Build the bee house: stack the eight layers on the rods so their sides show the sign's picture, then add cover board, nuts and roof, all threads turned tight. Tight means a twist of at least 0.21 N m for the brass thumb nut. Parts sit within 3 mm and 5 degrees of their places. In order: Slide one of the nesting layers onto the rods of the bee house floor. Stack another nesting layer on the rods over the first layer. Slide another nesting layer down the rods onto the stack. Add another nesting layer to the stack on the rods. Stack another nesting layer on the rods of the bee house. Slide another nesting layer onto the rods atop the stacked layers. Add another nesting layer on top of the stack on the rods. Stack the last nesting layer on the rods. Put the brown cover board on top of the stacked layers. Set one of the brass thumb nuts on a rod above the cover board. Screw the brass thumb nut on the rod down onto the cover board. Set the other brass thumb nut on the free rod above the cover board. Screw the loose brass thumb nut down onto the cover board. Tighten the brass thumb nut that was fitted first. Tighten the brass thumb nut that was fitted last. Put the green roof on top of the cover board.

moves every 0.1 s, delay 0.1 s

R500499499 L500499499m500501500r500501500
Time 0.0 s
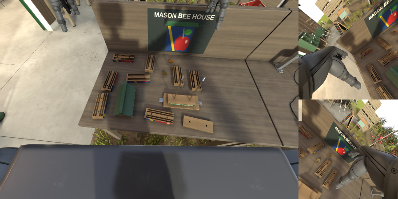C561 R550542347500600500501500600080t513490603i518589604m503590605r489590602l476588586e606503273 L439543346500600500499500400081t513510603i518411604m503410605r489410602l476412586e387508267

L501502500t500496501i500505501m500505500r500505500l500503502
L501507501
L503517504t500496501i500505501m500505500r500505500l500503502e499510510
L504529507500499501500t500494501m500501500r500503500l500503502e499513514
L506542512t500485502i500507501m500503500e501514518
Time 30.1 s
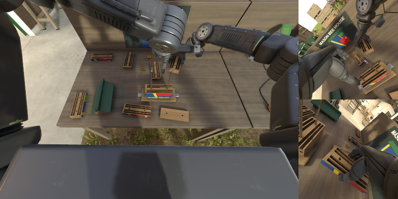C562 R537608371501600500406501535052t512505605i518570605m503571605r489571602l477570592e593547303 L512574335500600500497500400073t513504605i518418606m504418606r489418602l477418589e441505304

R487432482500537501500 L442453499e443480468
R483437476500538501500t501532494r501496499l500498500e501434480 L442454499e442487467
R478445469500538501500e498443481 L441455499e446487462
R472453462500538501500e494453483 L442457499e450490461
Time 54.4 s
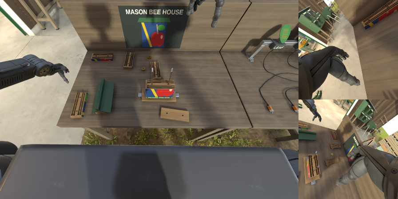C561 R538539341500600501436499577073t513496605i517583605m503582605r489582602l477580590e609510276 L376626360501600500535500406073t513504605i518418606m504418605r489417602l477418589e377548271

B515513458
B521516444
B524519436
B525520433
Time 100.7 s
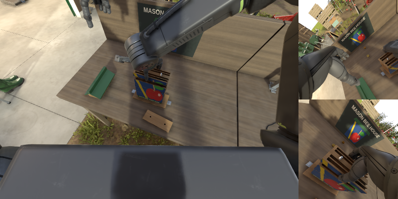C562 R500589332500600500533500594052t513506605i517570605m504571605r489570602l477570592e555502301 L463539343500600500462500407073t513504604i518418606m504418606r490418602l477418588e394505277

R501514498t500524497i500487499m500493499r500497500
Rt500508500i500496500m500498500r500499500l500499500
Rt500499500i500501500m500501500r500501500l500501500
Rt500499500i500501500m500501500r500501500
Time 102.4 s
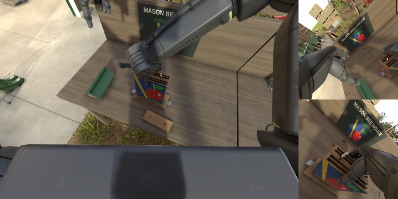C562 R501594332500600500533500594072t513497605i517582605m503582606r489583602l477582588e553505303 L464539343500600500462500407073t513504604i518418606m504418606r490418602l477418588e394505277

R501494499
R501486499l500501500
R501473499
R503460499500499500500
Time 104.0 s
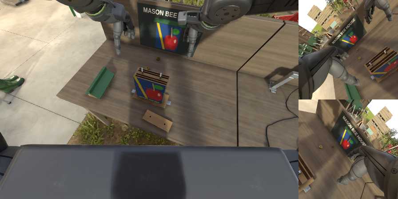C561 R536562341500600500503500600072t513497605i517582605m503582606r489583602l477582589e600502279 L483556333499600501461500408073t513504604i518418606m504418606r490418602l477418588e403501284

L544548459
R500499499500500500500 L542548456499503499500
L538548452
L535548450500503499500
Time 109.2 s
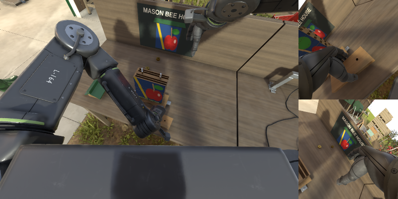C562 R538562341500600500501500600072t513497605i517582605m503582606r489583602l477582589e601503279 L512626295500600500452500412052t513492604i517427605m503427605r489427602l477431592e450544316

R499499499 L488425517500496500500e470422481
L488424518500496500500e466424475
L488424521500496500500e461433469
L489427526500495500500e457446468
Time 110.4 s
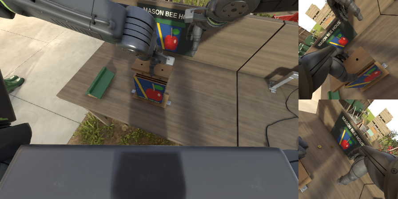C562 R538562342500600500501500600072t513497605i517582605m503582606r489583602l477582589e602503279 L505575328500600499462499408052t513492604i518427605m504427605r490427602l477431592e424509302

Le501505503
hold
hold
hold
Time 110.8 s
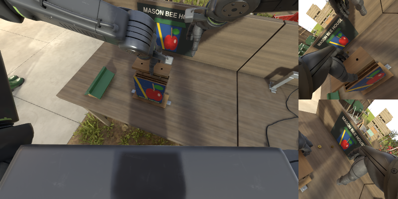C561 R538561341500600500501500600072t513497605i517582605m503582606r489583602l477582589e602503279 L505578330500600500462500407052t513492604i518427605m504427605r490427602l477431592e424511304

hold
L500502498
L499505497
L499508497
L499508497
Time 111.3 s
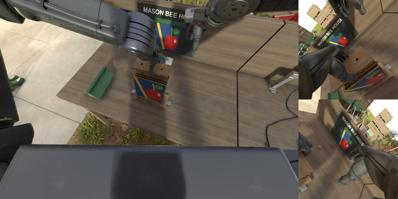C562 R538561342500600500501500600072t513497605i517582605m503582606r489583602l477582589e602503278 L505579330500600500462500407052t513492604i518427605m504427605r490427602l477431592e424511304

L499507498
L500506499
L500504499
hold
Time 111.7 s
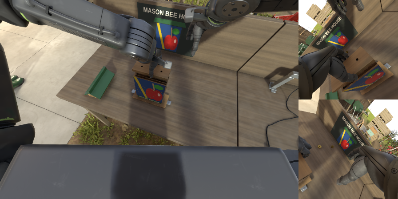C562 R538561342500600500501500600072t513497605i517582605m503582606r489583602l477582589e602503278 L505581330500600500462500407052t513492604i518427605m504427605r490427602l477431592e424512305

hold
L499500499
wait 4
Rt500499500i501501500m500501500r500499500
Rt500497500i501504500m501503500r500485498l500494502
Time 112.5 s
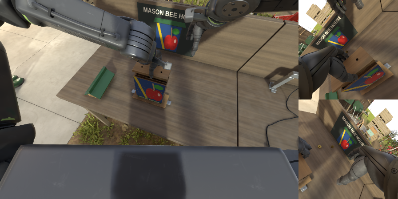C562 R538561342500600500501500600072t513497605i517582605m503582606r489583602l477582589e602503278 L505582330500600500462500407052t513492604i518427605m504427605r490427602l477431592e425513305

Rt500495499i502505500m501505500r501460485l502473501
Rt500494499i502505499m502506500r502454464l505453484
Rm501505500r502470459l505459463
Rr501489472l502480461
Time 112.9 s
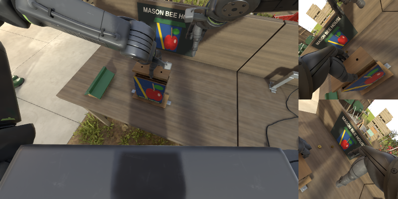C562 R538561341500600500501500600080t512491604i519587605m505588606r491538578l481543584e602503278 L505582330500600500462500407052t513492604i518427605m504427605r490427602l477431592e425513305

Rl501497478 Lt499470494i500516499r500504499
Rr500500497l500502493
Rr500500498l500501497
L499503498
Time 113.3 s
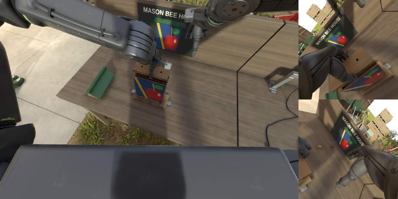C562 R538561342500600500501500600080t513490603i520587605m505589606r491534560l482532553e602503278 L505582330500600500462500407052t512492604i518427606m504427605r490427602l477431592e425513305

Rr500500498 L499508498
L499513499
Rr500500498 L499516499
L499515499
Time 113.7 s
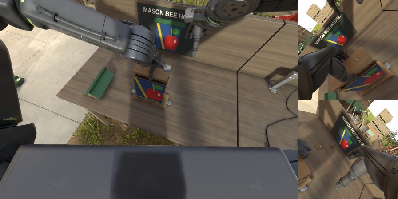C562 R538561341500600500501500600080t513490603i520587605m505589606r491534557l482533551e602503278 L505585330500600500463500407052t512492604i518427606m504427605r490427602l477431592e425514305

L500513498t501477496i500512499m500508499r500504500
L500510498t500492500i500504500m500503500r500501500
Lt500501500i500499500m500499500r500499500l500499500
Lt500501500i500499500m500499500r500498500l500498500
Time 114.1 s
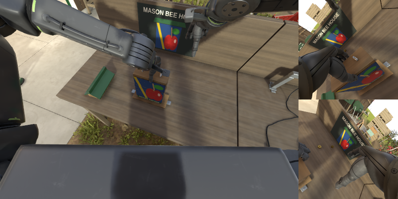C562 R538561341500600500501500600080t513490603i520587605m505589606r491534556l482533551e602503278 L505589330500600500463500407054t512493605i518427605m504427605r490427602l477431592e425517307

Lt500501500i500498500m500498500r500498500l500497500
Lt500502500i500498500m500498500r500497500l500497500
Lt500506500i500495500m500494500r500495500l500494499
Lt500511500i500492501m500490500r500492500l500490497
Lt500508500m500493500
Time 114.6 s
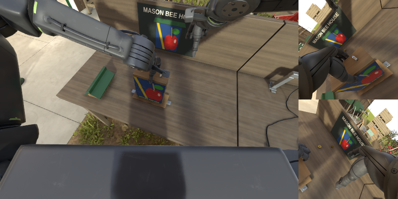C562 R538561341500600500501500600080t513490603i520587605m505589606r491534556l482533551e602503278 L505589330500600500462500407064t512498605i518422606m504421606r490421602l477425591e426517307

Li500497500m500498500r500497500
Li500501500
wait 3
Lt500499500
hold
L499498499
L499494499e499494498
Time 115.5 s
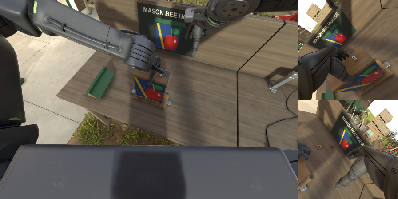C562 R538561342500600500501500600080t513490603i520587605m505589606r491534556l482533551e602503278 L505589330500600500462500407073t512503605i518418606m504417606r490417602l477418589e426517307

R499500499t500507501i500498500m500497499 L499487499e498489495
R497503501500499500500t500513501i500492500m500492499 L499474499
R494508504500498500500t500515501i500489500m500489500 L497461500
R488517511500496500500t500513500m500487500 L484452504500504500500
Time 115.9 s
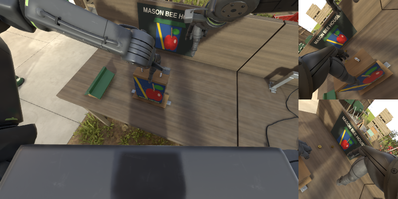C562 R538562342500600500501500600071t513499604i519581606m505584605r491534556l482533551e601503279 L505585330500600500462500407073t512503605i518418606m504417606r490417602l477418589e425515306

R482526518500494500500t500512500i500492499m500487500 L469448509500507500500
R475537525500492500500t500507500i500490500m500488500 L456448512500510500500
R470544530500490500500t500507500i500498500m500499500 L448448514500512499500e444497464
R467550533500489500500t501515498i500495500m500496499r500500498l501500498 L446449515500512500500
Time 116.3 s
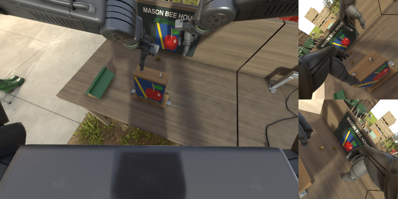C561 R532570348500600500495500600045t513511604i520569605m505569605r491534556l482533551e598505285 L496569333499600500456500410073t512503605i518418606m504417606r490417602l477418589e415510299

R466552535501488500500t500501500m500497500r500500499l501500500e466526541 L446448515500513500500
R466554535501488500500t500507499i500493500m500493500r500500499l500500499e464530540 L446449515500513500500
R466554536501487500500t499493501i500498500m500498501r500500501l500500501 L447449514500513500500
R465554536501487501500e467546536 L451453513500512500500
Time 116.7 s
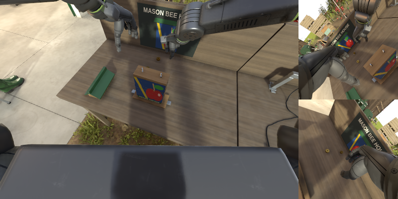C562 R522586359501600499482501598033t513519604i520565605m505565605r491534555l482533550e588513298 L480554338500600500445500417073t512503605i518418606m504417606r490417602l477418589e399511288

R466554536501488501500e467551533 L456459511500510500500
R466554536501488501500t500498500e464551529 L467468509500508501500
R467554535501488501500 L477477506500506501500
R467554535501488501500
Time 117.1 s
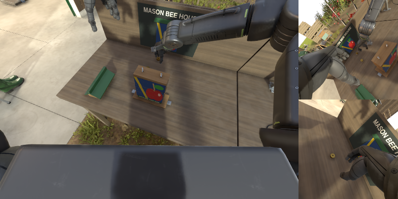C562 R512603370501600499469501595039t512513605i520565605m505565606r491534556l482533550e578526308 L467541342500600500436501423073t512503605i518418606m504417606r490417602l477418589e392514281

R467552535501488501500 L494493500
R469548533501489500500e458558512 Le500500501
R473542528501491500500 L500498499500500500500
R480532521501493501500
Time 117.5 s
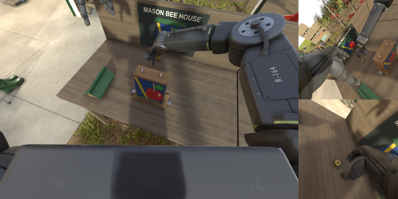C562 R503617380501600499459502591039t512513605i520565605m505566606r491534556l482533550e565542314 L464539342500600500434500425073t512503605i518418606m504417606r490417602l477418589e391514280

R487523514502495501500
R493513508
hold
hold
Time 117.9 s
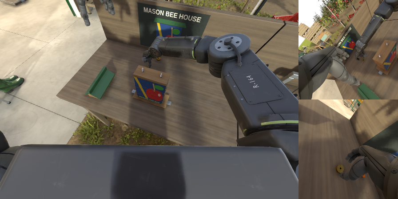C562 R498626386500600499453501588039t512513605i520565605m505566606r491534556l482533550e556553314 L464539342500600500434500425073t512503605i518418606m504417606r490417602l477418589e391514281

hold
R501499499500500500500
hold
hold
R501499498
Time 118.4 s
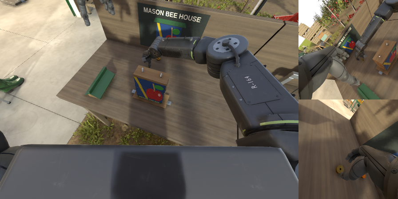C562 R497626386500600500452500588039t512513605i520565605m505566606r491534556l482533550e556554314 L464539342500600500434500425073t512503605i518418606m504417606r490417602l477418589e391514281

hold
hold
hold
L502499498
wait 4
R501504499500499500500
R502509499
R502518499500498500500
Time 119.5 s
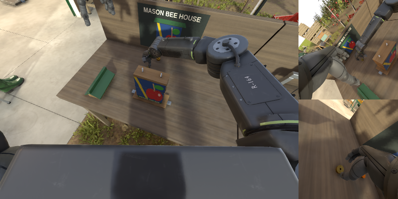C562 R497627386500600500452500588039t512513605i520565605m505566606r491534556l482533550e556554314 L464539342500600500434500425073t512503605i518418606m504417606r490417602l477418589e391514281

R502524499
R501525498500498500500
R501521498t500503500i500497500m500497500
R501513498t500509500i500492500m500491500
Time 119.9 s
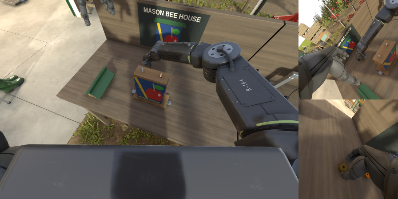C562 R497633386500600499451501587039t512513605i520565605m505566606r491534556l482533550e554559314 L464539342500600500434500425073t512503605i518418606m504417606r490417602l477418589e391514281

Rt500512500i500488500m500488500
Rt500507500i500493500m500494500
Rt501505499i500498500m500498499r500500499l500500499
Rt501509497i500498499m500497498r500500497l500500498
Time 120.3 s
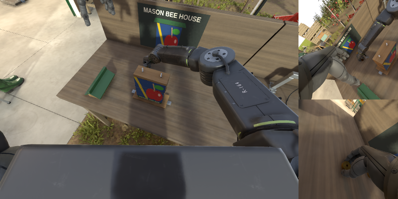C562 R497636386500600500450501587022t512521605i520557606m505556606r491534556l482533550e553562313 L464539342500600500434500425073t512503605i518418606m504417606r490417602l477418589e391514281

R501499499t502514496i499495498m500494497
R501494499i499494498l501500498
R501487499501499500500t501513497i499492498m500493498r500500498l501501498
R501474498501493500500r500500498
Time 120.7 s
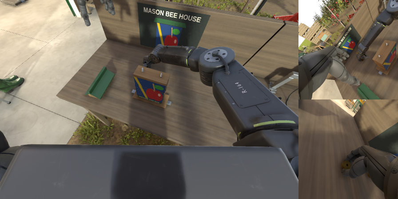C562 R497636386500600500450501587020t513524604i520557605m505556605r491534553l482533548e553562313 L464539342500600500434500425073t512503605i518418606m504417606r490417602l477418589e391514281

R501462496500486500500r500500498l500500498
R501450493500477501500t501513496r500500498l500500498e522482502
R500441490500469501500e523482501
R499438484500464501500r500500498l500500498e521482501
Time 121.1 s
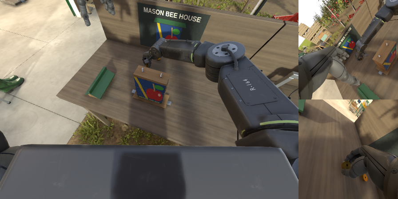C562 R498627386501600500441500580020t512523604i520556605m505556605r491534551l482534546e557557314 L464539342500600500434500425073t512503605i518418606m504417606r490417602l477418589e392514281

R499437478500462501500
R498439472500461501500r500501498l500501498 L501500499
R498442466499460501500
R497446460499460500500
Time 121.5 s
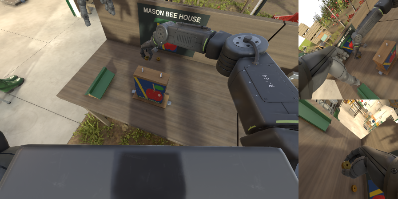C562 R497611382501600500418500557020t512523604i520556605m505556605r492534549l482534544e565552314 L464539342500600500434500425073t512503605i518418606m504417606r490417602l477418589e391514281

R497450454499460500500
R497453448500461500500r500501499e513485498 Le502500502
R496457443499461501500e512484497
R496460440499461501500
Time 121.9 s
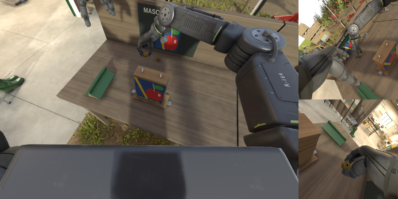C562 R496593368501600501401501514020t512523604i520556605m505556605r492535548l482535543e570547313 L464539342500600500434500425073t512503605i518418606m504417606r490417602l477418589e391514281

R496463438499460500500
R496466439499460500500e501481499
R496471441499461500500e497473499 L501499499
R497479448499464500500e494471499
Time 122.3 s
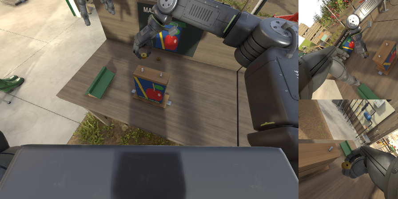C562 R494582353500600501402500478020t512523604i520556605m505556605r492535547l482535543e573542312 L464539342500600500434500425073t512503605i518418606m504417606r490417602l477418589e391514281

R498488458499469500500e491477500
R499498472499477500500e491489501
R499506484499486500500
R500507492
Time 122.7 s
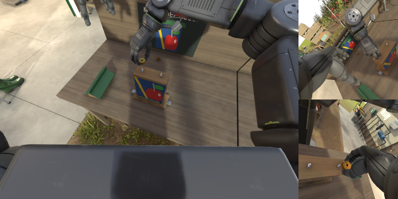C562 R493576337500600501419500442020t512523604i520556605m505556605r492535547l482535543e572534312 L465539342500600500434500425073t512503605i518418606m504417606r490417602l477418589e392514281

R501505496499497500500
hold
hold
hold
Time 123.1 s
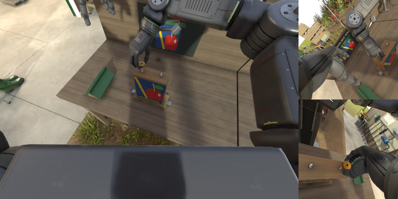C562 R493578335500600500423500437020t512523604i520556605m505556605r492535547l482535543e571535312 L465539342500600500434500425073t512503605i518418606m504417606r490417602l477418589e392514281

hold
hold
R502500499
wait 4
R502502499
R502505499
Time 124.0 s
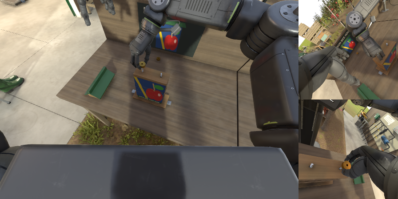C562 R493578335500600500423500437020t512523604i520556605m505556605r492535547l482535543e571535312 L465539342500600500434500425073t512503605i518418606m504417606r490417602l477418589e392514281

R501507499
R501508500
R501507500
R501506499
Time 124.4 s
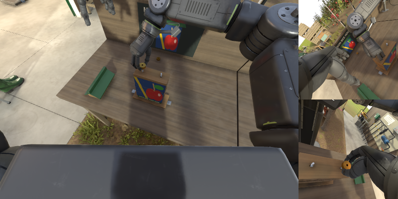C562 R493580335500600500423500437020t512523604i520556605m505556605r492535547l482535543e572536312 L465539342500600500434500425073t512503605i518418606m504417606r490417602l477418589e392514281

hold
hold
hold
hold
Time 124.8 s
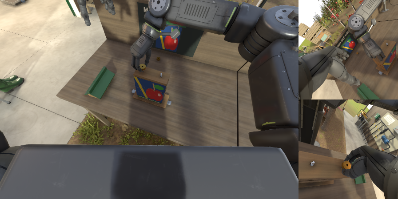C562 R493582335500600500423500437020t512524604i520557605m505556605r492535547l482535543e572537312 L465539342500600500434500425073t512503605i518418606m504417606r490417602l477418589e392514281

R501503499
R501506499
R501509499
R501510499500501500500
R501507499500508500500
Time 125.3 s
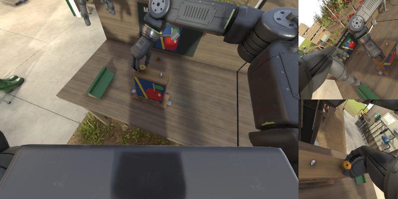C562 R493584335500600500423500437020t512524604i520557605m505556605r492535547l482535543e572538312 L465539342500600500434500425073t512503605i518418606m504417606r490417602l477418589e392514281

R501504499500517500500t503513497i499492498r500501499e512494496
R501501499501529500500
R501501498501537500500
R501501498500543500500
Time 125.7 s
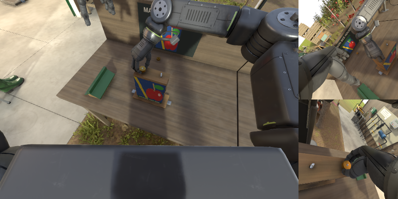C562 R493585335500600500415500448020t512524604i520557605m505556605r492536547l482535543e575537311 L465539342500600500434500425073t512503605i518418606m504417606r490417602l477418589e392514281

R501501498500546500500e523476487
R501501498500547501500e516466486
R501501498500546501500
R501501498500541501500
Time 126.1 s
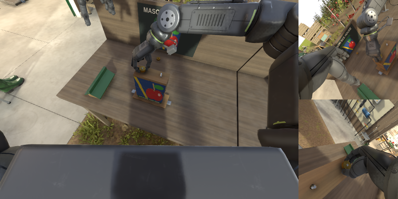C561 R493585335501600500400501492019t512524604i520556605m505555605r492536547l482535543e581530308 L465539342500600500434500425073t512503605i518418606m504417606r490417602l477418589e391514281

R501501498500534501500t502510498i499494499m500496499e493458487
R501501498500523501500t501503499i500498499m500499499
Rt500499500i500501500m500501500
Ri500502500m500501500
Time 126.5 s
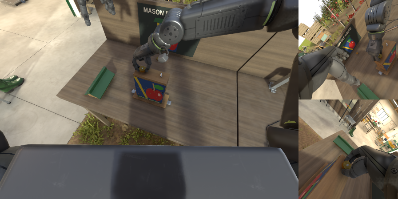C561 R493585335500600500405500530020t512523604i520556605m505556605r492536547l482535543e581517304 L465539342500600500434500425073t512503605i518418606m504417606r490417602l477418589e392514281

Rt501498500i500502500m500502500
R501500498500501500500t501498500i500503500m500502500
Rt501494500i500505500m500506500r500499501l500500501
Rt500493500i500505500m500506500l500500502
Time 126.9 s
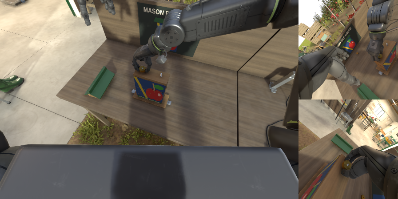C562 R493586335500600500406500535024t512521604i520559605m505558605r492536547l482535543e580515303 L465539342500600500434500425073t512503605i518418606m504417606r490417602l477418589e392514281

Rm500505500r500498505l500499503
Rr500499504l501498505
Rl500499503
Rr500498503l500500502
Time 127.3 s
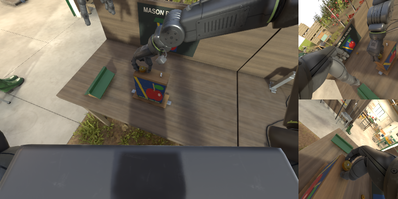C562 R493586335500600500406500535037t512514604i521564605m505564605r492534551l482534546e580515303 L465539342500600500434500425073t512503605i518418606m504417606r490417602l477418589e392514281

R501499501i499501500r500499503l500500501
R502499510500498500500
R502499520500496500500r500501502l501499502
R496500521500495500500
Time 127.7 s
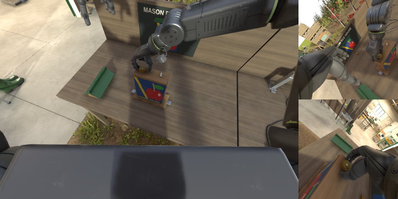C561 R493585336500600500406500534038t512514604i520565605m505564605r492533554l482533549e580516303 L465539342500600500434500425073t512503605i518418606m504417606r490417602l477418589e392514281

R490500513500494500500
R484500487500494500500e488500505
R485499463501494500500e492487498
R502499456501494500500e508486491
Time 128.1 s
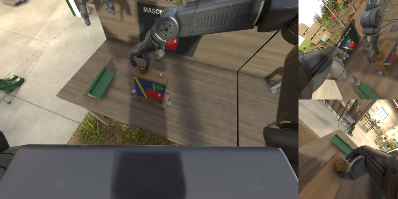C562 R490586339500600499404501529038t512514604i520565605m505564605r492534555l482533550e579520305 L465539342500600500434500425073t512503605i518418606m504417606r490417602l477418589e392514281

R521499466500494501500e524497488
R528499501500494501500t506506500e527516495
R525500533499494500500t502502500e517529504
R502501540499493500500t500501500e494530514
